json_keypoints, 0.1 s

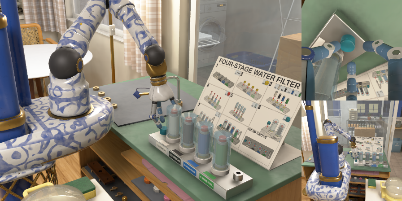R 362 -152 77, 8 -15 -99, 97 24 4, 45, tips 0 -31 146, 27 15 146, -26 15 146. Base. Camera -338 -1121 659, 51 77 -38, 83 -55 -1
{"arm": {"points": [352.2, -134.0, 195.0, 330.1, -159.9, 75.4, 393.4, -144.3, 78.2], "thumb": [0.0, -31.3, 146.2], "index": [26.7, 15.4, 145.8], "middle": [-25.8, 14.7, 145.8]}, "base": [0.0, 0.0, 0.000]}

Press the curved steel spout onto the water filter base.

{"arm": {"points": [376.5, -117.0, 223.5, 352.6, -133.4, 102.4, 418.6, -126.8, 106.7], "thumb": [0.0, -31.7, 146.1], "index": [26.5, 15.8, 146.0], "middle": [-26.7, 14.9, 146.8]}, "base": [-0.1, -0.1, 0.000]}
